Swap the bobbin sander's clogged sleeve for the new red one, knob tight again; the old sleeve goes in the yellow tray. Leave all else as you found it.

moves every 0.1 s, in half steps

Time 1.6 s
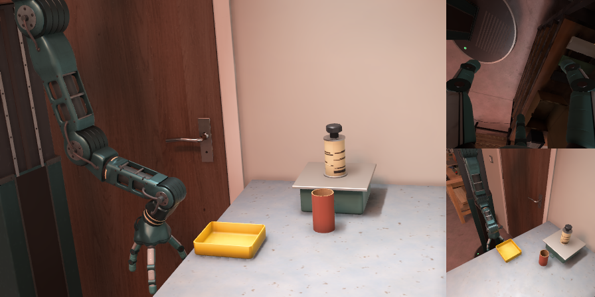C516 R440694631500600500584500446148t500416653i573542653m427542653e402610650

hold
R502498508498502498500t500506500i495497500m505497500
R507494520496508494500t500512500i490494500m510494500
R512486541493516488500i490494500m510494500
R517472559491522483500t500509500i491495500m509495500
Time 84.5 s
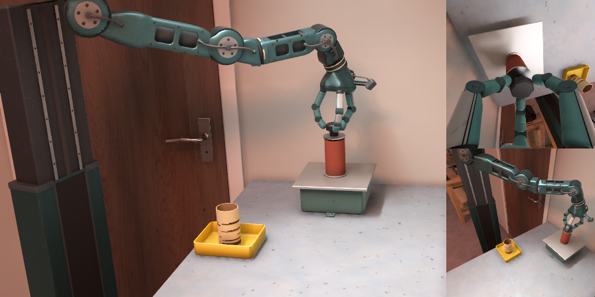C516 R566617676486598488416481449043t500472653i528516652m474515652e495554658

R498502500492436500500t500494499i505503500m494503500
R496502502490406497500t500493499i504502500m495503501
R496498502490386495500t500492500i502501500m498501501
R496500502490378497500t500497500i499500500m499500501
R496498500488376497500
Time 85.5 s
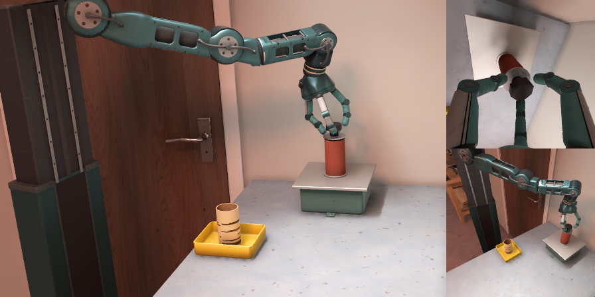C516 R565618676533593486577465447054t500465652i530518652m470518653e495554658

R498498494488376497500
R498498494488376499500
R500500496488376499500
R500500498488376497500
R500500498488376497500
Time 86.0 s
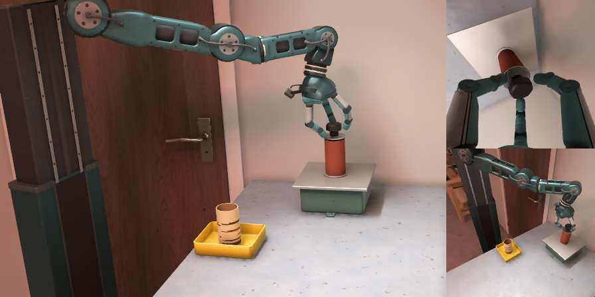C516 R565618675534593517580462547054t500465652i530518652m470518653e496552658

R500500496488376497500
R504498498488376497500
R504500498488376497500
R504498500488376497500
R504500500488376495500
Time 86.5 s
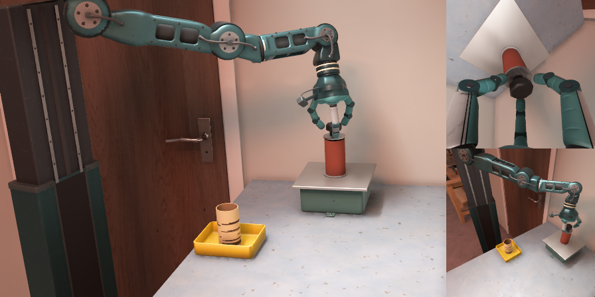C516 R565617675507595531492469595054t500465652i530518652m470518653e496551658

R506500502488378495500
R504500504488378495500
R504498504488376497500
R504500504488376497500
R504500504488382495500
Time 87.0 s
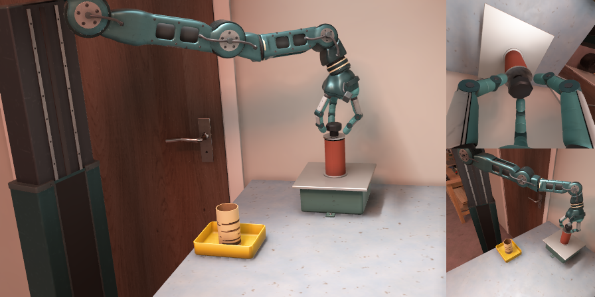C516 R566617676482597514410478539054t500465652i530518652m470518653e496550658

R502500504490400495500
R502500502494424498500
R502500500496458498500
hold
R498502498500498500500
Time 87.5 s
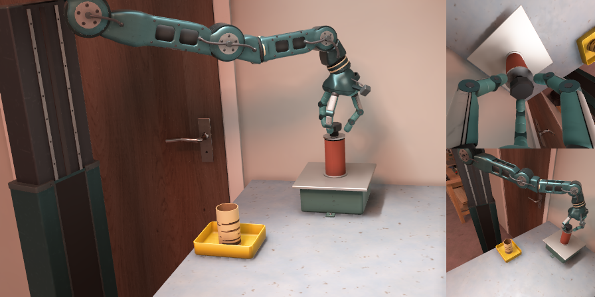C516 R566618676481598501402481496054t500465652i530518652m470518653e496552659

hold
R500500500
hold
hold
R498500500500502500500t500503500i497498500m503498500
